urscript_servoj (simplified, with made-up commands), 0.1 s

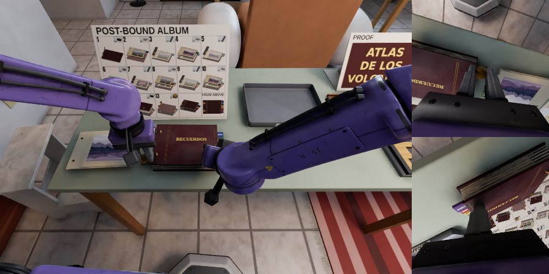R joints 141 10 47 133 45 46 -47, 423 9 62, 59 27 -76, -2 95 32, 0. L joints 162 19 18 128 -20 -52 60, 394 192 77, 0 -1 -100, -16 99 -1, 22. Torso joints 658. Base. Head 4 53. Camera 123 5 545, 60 4 -80, 7 -100 0
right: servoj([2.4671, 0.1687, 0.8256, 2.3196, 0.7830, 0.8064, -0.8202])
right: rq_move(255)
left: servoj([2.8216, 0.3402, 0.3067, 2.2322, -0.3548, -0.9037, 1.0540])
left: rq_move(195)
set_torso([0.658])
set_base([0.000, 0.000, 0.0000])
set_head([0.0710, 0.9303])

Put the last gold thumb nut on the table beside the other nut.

right: servoj([2.4611, 0.1660, 0.8227, 2.3149, 0.7860, 0.8034, -0.8216])
left: servoj([2.7927, 0.5172, 0.3689, 2.2688, -0.5386, -1.0258, 0.6591])
left: rq_move(220)
set_torso([0.657])
set_base([0.000, 0.000, 0.0001])
set_head([0.0715, 0.9291])
